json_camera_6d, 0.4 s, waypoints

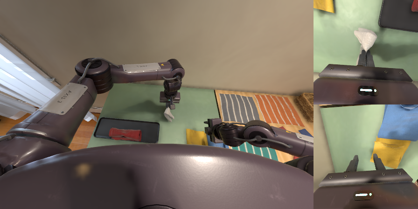R 288 132 599, 5 9 100, 9 99 -9, 46. L 73 7 673, 0 49 87, -100 -5 3, 3. Base. Head 0 60. Camera 1508, 0 -49 -87
{"right": {"position": [0.288, 0.132, 0.599], "rotation": [0.995, -0.091, -0.038, 0.088, 0.992, -0.089], "gripper": 0.046}, "left": {"position": [0.073, 0.007, 0.673], "rotation": [-0.058, 0.869, -0.492, -0.998, -0.050, 0.029], "gripper": 0.003}, "base": [0.000, 0.000, 0.000], "head": [0.001, 1.051]}

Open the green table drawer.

{"right": {"position": [0.288, 0.132, 0.599], "rotation": [0.995, -0.091, -0.038, 0.088, 0.992, -0.089], "gripper": 0.046}, "left": {"position": [0.071, -0.011, 0.641], "rotation": [-0.061, 0.868, -0.494, -0.998, -0.052, 0.032], "gripper": 0.005}, "base": [-0.001, 0.000, 0.000], "head": [0.001, 1.049]}
